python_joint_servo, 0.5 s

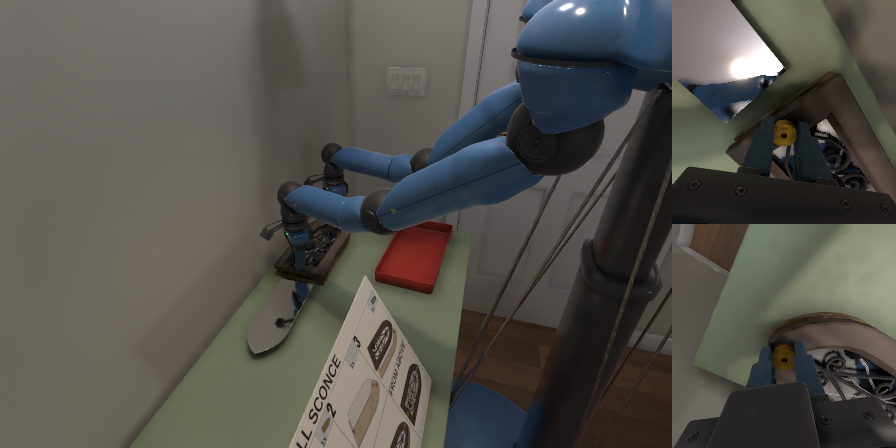R joints 10 36 56 0 -92 126, 633 -311 58, 0 0 -100, -70 71 0, 25. L joints -23 45 39 0 -85 -113, 627 -18 58, 0 0 -100, 70 -72 0, 25. Torso joints 735. Base. Camera 145 800 766, 34 -78 -53, -92 -38 -4
right.servo_j([0.170, 0.623, 0.986, -0.002, -1.606, 2.193])
right.gripper.move(0.025)
left.servo_j([-0.405, 0.787, 0.685, -0.004, -1.475, -1.965])
left.gripper.move(0.025)
torso.move(0.735)
base.move(0.000, 0.000, 0.000)

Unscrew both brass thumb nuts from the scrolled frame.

right.servo_j([0.171, 0.623, 0.984, 0.001, -1.605, 1.180])
right.gripper.move(0.020)
left.servo_j([-0.404, 0.782, 0.694, -0.004, -1.474, -0.951])
left.gripper.move(0.020)
